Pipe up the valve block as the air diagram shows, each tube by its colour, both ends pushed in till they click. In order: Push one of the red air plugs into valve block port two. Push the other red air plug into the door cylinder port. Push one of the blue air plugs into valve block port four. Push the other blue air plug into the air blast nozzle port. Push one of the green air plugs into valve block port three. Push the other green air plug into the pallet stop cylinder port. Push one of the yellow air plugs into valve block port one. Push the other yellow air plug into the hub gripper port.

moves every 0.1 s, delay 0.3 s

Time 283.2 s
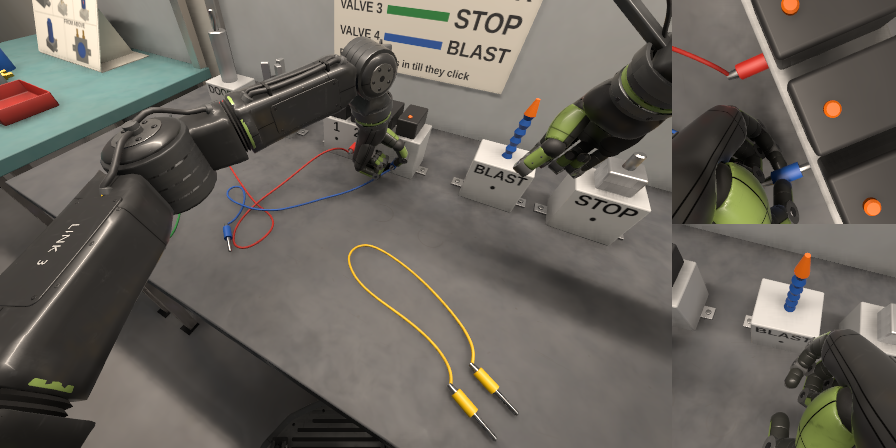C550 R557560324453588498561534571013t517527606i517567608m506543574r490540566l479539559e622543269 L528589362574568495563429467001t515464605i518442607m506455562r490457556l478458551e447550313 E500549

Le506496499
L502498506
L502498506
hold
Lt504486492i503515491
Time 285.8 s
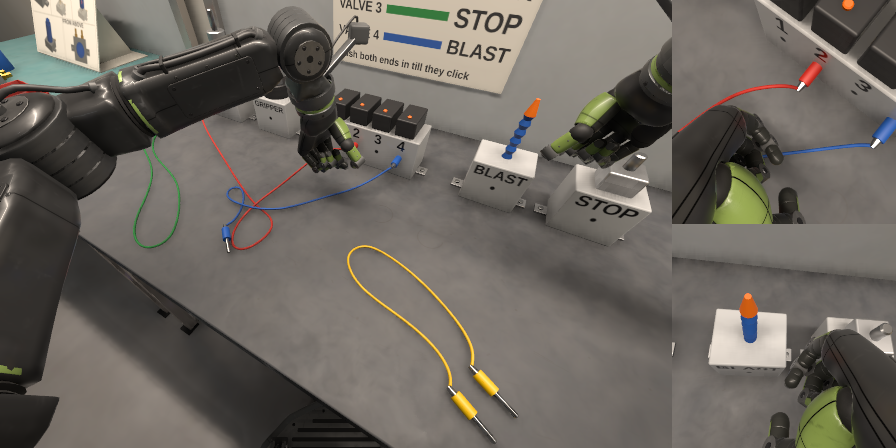C550 R570560331453588505572535560013t517527606i517567608m506543574r490540566l479539559e623545266 L503581349555578470543443430012t517472606i517434608m506457574r490460566l479461560e419542308 E500549

L477499494506518501500
L477499494506518501500
L477500493506518501500
L478500493506518500500
L478499494506518499500
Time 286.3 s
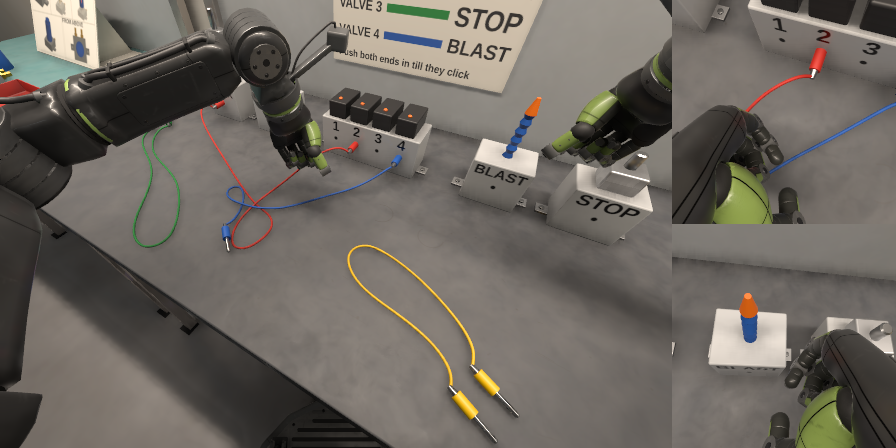C550 R570559331453588505572535560013t517527606i517567608m506543574r490540566l479539559e623544266 L491580346541584464518454413012t517472606i517434608m506457574r490460566l479461560e408543304 E500549

L478499494506518499500
L477499493506518499500
L478499493505518499500
L478499494505518498500
L478500494505518497500e481506485
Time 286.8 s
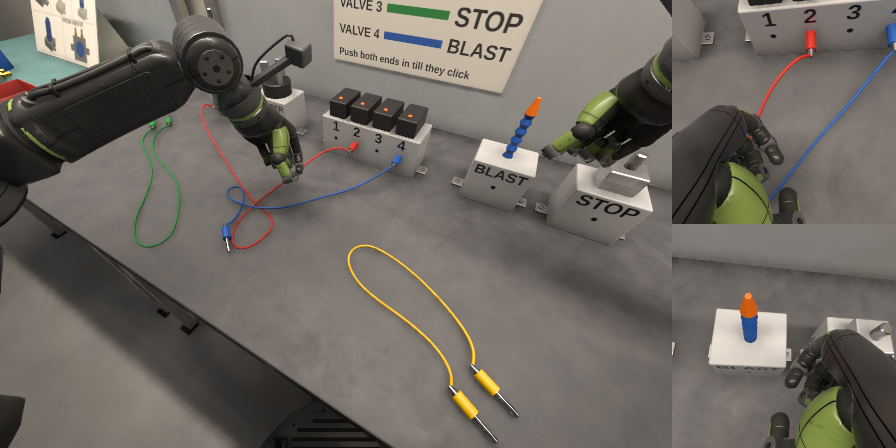C550 R570559331453588505572535560013t517527606i517567608m506543574r490540566l479539559e623545266 L478581343528588462487464408012t517472606i517434608m506457574r490460566l479461560e397547298 E500549

L477500493506518497500e483503485
L478499493506518497500
L478500493505518497500
L478498494504517496500
L478500494504518496500
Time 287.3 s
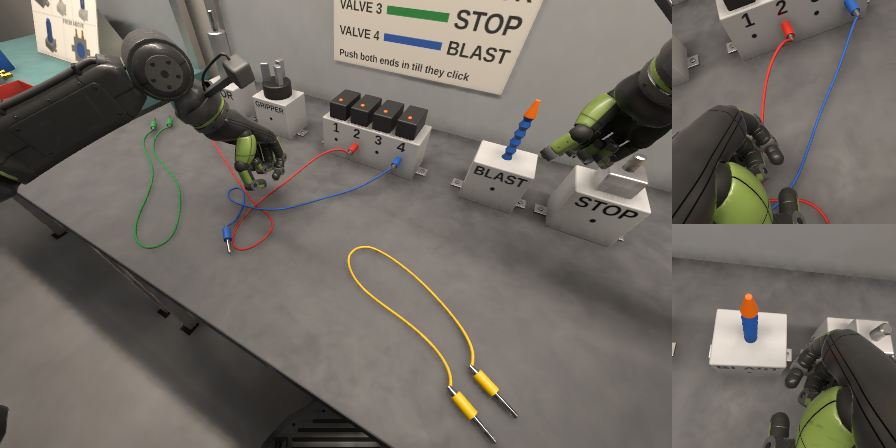C550 R570560331453588506572535560013t517527606i517567608m506543574r490540566l479539559e623545266 L466581340519591464456475414012t517472606i517434608m506457574r490460566l479461560e387550290 E500549

L478500494504518496500
R499499499 L478501494504518495500
L479504493504518495500
L480507494504518495500
L485510495503518495500
